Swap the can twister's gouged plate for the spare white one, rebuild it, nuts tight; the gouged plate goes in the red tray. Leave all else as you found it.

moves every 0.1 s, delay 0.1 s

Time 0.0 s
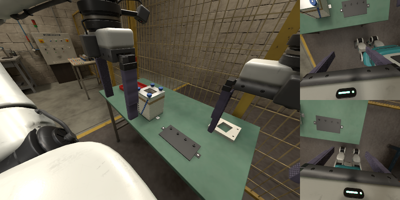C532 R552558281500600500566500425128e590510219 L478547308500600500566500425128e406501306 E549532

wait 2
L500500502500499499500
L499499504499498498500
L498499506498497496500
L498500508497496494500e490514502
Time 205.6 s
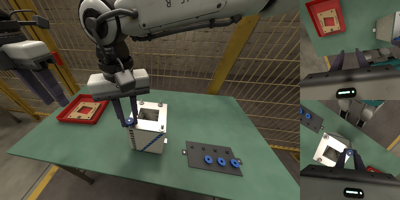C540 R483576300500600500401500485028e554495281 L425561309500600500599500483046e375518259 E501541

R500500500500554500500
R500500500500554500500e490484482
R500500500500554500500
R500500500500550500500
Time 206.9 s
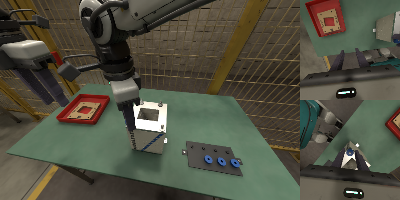C540 R483576300500600500459500591042e547485270 L425561309500600500599500483046e375518259 E501541

hold
R500495500
R500485500
R503476500500495500497
R509472498500485500497
R521478496500475500500
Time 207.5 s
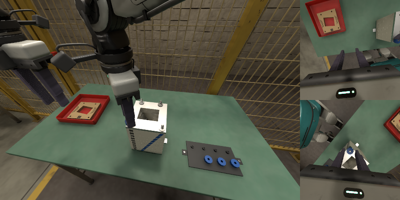C540 R483570300500600500456500590042e549484269 L425561309500600500599500483046e375518259 E501541

R538493493500468500500
R551504491500463500500
R558507490500460500500
R559509490500459499500
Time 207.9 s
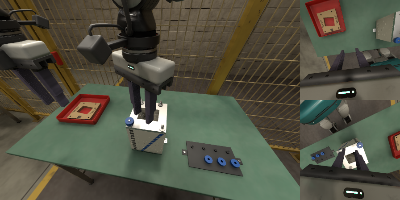C540 R498565297499600501421499561039e567483269 L425561309500600500599500483046e375518259 E501541

R559512489500458499500e559518495
R555519490499457499500e555524495
R549531491499457499500e548530498
R543541492500457499500
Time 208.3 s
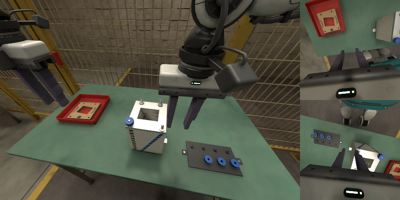C540 R520569293499600501401499510039e594492267 L425561309500600500599500483046e374518259 E501541

R539546493500458499500
R538547493500458499500
R538547494500458499500e531535492
R537547494500459499500e530533487
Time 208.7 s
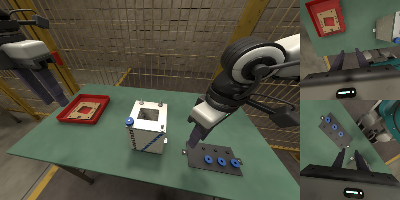C540 R539587289499600500415499448039e611508266 L425561309500600500599500483046e374518259 E501541

R535546493500460499500e529534484
R530539494500465499500e524530484
R522528496500474500500e516520486
R513516498500485500500
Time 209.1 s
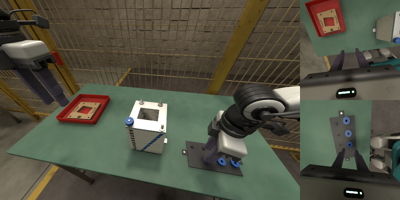C540 R556609286500600500465500406039e623522259 L425561309500600500599500483046e374518259 E501541

R506506498500494499500
hold
hold
hold
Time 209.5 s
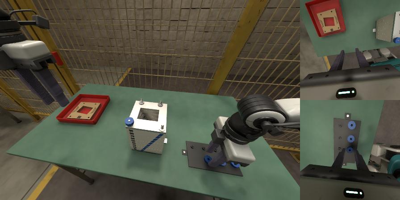C540 R559614285500600500478500402039e626525257 L425561309500600500599500483046e375518259 E501541

R499507501e502507502
R499514501e502513504
R500518501e501514505
R500516501e500508504
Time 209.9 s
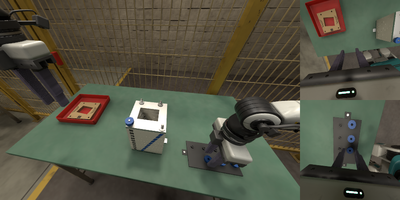C540 R559617286500600500478500402039e626528258 L425561309500600500599500483046e375518259 E501541

R500510500
hold
hold
R500500500500500500476
hold
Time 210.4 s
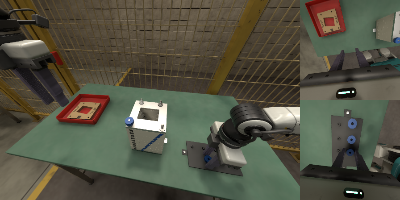C540 R559621286500600500478500402039e625530259 L425561309500600500599500483046e375518259 E501541

hold
hold
hold
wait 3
R500490500500494500500
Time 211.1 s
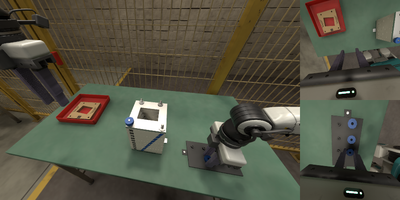C540 R559621286500600500478500402029e625530259 L425561309500600500599500483046e375518259 E501541

R498478502500485500500
R489466508500471500500
R479459515500458500500
R472457522500452500500e477474522
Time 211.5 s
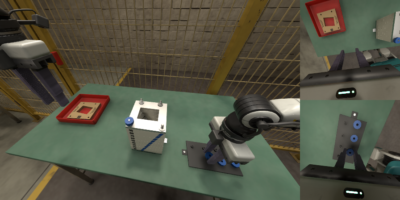C540 R557612287500600500502500400029e625527259 L425561309500600500599500483046e374518259 E501541

R468457525500450500500e472475525
R466457526500449500500e470479525
R466458526500449500500e469483524
R467458526500449500500e468486522
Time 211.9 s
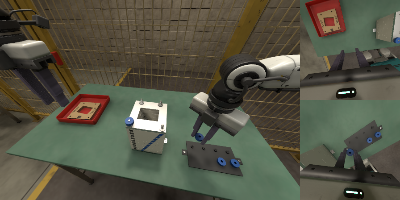C540 R544593298500600500569500428029e613517270 L425561309500600500599500483046e375518259 E501541

R467458526500449500500e466488521
R466459527500449500500e464490521
R464462528500449500500e461492521
R461471530501449500500e456497522
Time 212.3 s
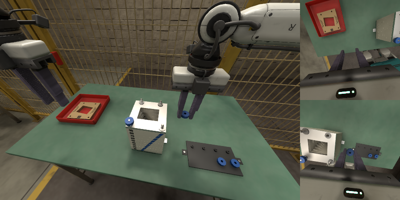C540 R529575309500600500600500496029e598511279 L425561309500600500599500483046e375518259 E501541

R461482531501451500500e455501520
R469496525501458500500
R479507517501467501500
R490511509501481501500
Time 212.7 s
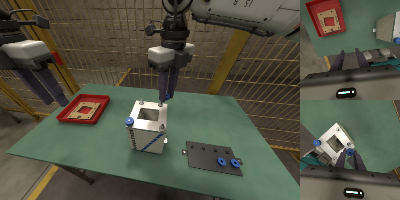C541 R514566321500600499578500563029e580511288 L425561309500600500599500483046e375518259 E501541

R497511503501492500500
R500510501
R501509500
R501505500
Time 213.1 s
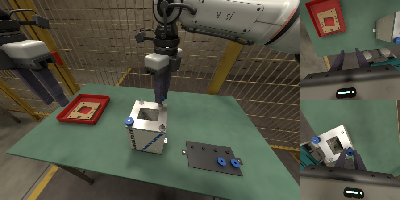C540 R511571323500600500565500576029e577514290 L425561309500600500599500483046e375518259 E501541

hold
hold
R500503500
R500506500
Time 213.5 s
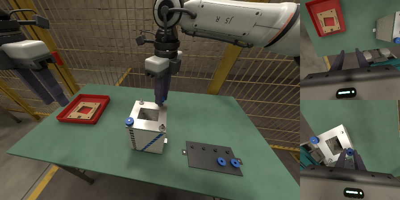C540 R511572323500600500565500576029e578515290 L425561309500600500599500483046e375518259 E501541

R500507500
R500506500500504500500
R500504500500524500500
R500501500500546500500e500491496
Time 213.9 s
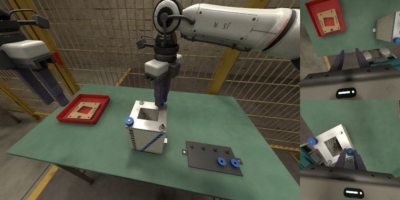C540 R511575323500600500570500571029e578516291 L425561309500600500599500483046e375518259 E501541

R499501500500557500500
R499501500500559500500
R499501500500559500500e498489495
R499501500500559500500
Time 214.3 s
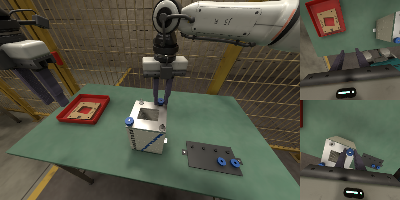C540 R511575323500600500600500495029e578512289 L425561309500600500599500483046e375518259 E501541

R499500500500559500500
R499500501500559500500e497488495
R499500501500559500500
R499500501500559500500
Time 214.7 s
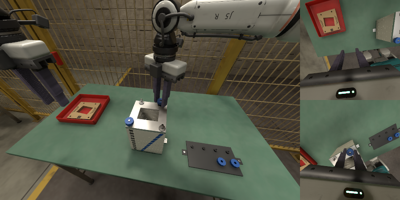C540 R510575323500600500567500426029e576507287 L425561309500600500599500483046e375518259 E501541

R499500501500558500500e495486492
R499500501500558500500
R499500501500559500500
R499500501500559500500
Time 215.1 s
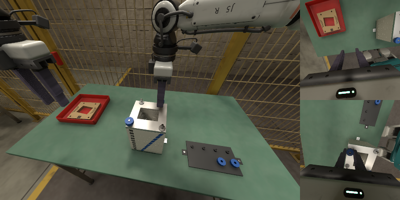C540 R510575324500600500475500403029e574502284 L425561309500600500599500483046e375518259 E501541

R500500501500559500500e491485491
R500500501500559500500
R500500501500559500500
R500500501500559500500
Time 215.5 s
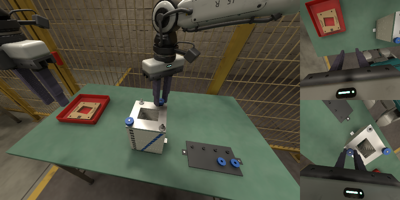C540 R511575324500600500409500459029e571496281 L425561309500600500599500483046e375518259 E501541

R500500501500559500500e487485489
R500499501500559500500
R500499501500559500500e492492493
R501499500500558500500e499498499
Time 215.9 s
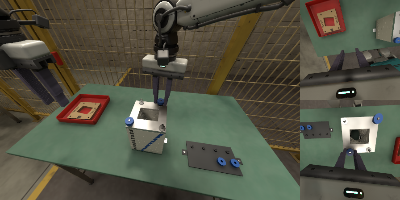C540 R511575324500600500411500545029e566490276 L425561309500600500599500483046e375518259 E501541

R500499500500558500500e500499500
R500499500500559500500e498497498
R500499500500559500500
R500499500500555500511
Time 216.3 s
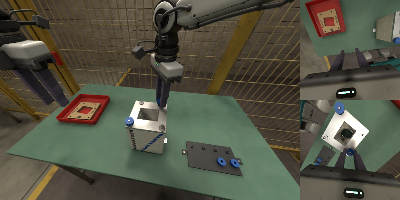C540 R511575324500600500478500598029e565489275 L425561309500600500599500483046e374518259 E501541

R500499500500535500500
hold
hold
R500500499500496499500
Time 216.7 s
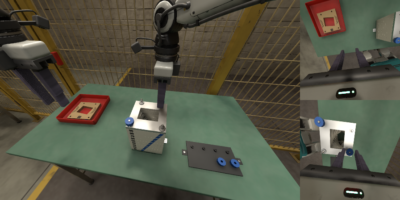C540 R511575324500600500520500598040e562486272 L425561309500600500599500483046e375518259 E501541

R500501499500476499500e510509508
R500501499499454500500
R501500501499444500500
R500500501500442500500
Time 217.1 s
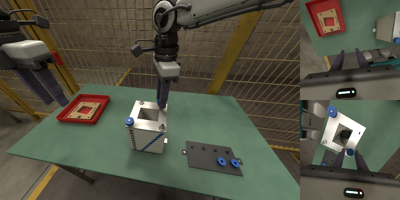C540 R511575323500600500474500597040e566489275 L425561309500600500599500483046e374518259 E501541

R499500500500442500500
R500500500500443500500
R500500500500443501500
R500500500500443501500
